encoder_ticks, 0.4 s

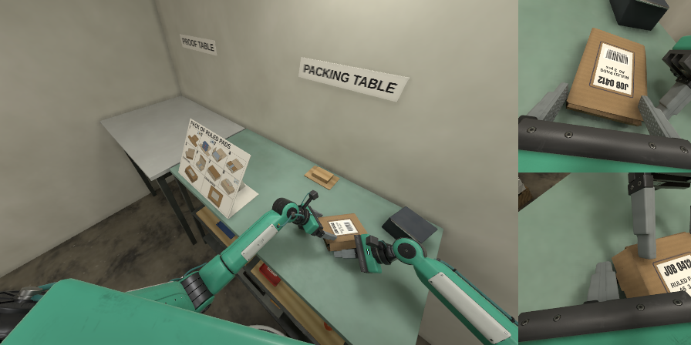R joints 9 51 -32 109 89 -59 97, 457 -205 926, 7 74 -67, 96 13 25, 0. L joints 20 -2 -37 89 -135 61 -28, 554 -161 946, 21 -79 -58, -91 -38 19, 100. Torso joints 797. Base. Camera 135 14 1592, 71 15 -69, 20 -98 0
2150,2628,1685,3286,3057,1380,3156,0,2278,2031,1628,3056,511,2746,1733,100,797,0,0,2048

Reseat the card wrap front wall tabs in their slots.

2178,2608,1676,3268,3048,1365,3166,0,2271,2028,1628,3065,498,2744,1724,100,797,0,0,2048
